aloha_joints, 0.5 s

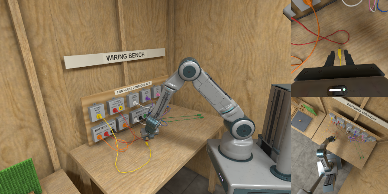R joints 1 36 -9 119 -76 25 130, 542 -184 58, 23 -53 -82, -92 -38 -1, 31. Torso joints 521. Base. Camera 451 763 658, 9 -95 -31, -100 -8 -5
[0.020, 0.622, -0.158, 2.076, -1.325, 0.437, 2.271, 0.28, 0.521, 0.000, 0.000, 0.000]

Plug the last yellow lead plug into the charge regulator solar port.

[0.008, 0.654, -0.179, 2.071, -1.367, 0.417, 2.324, 0.28, 0.521, 0.000, 0.000, 0.000]
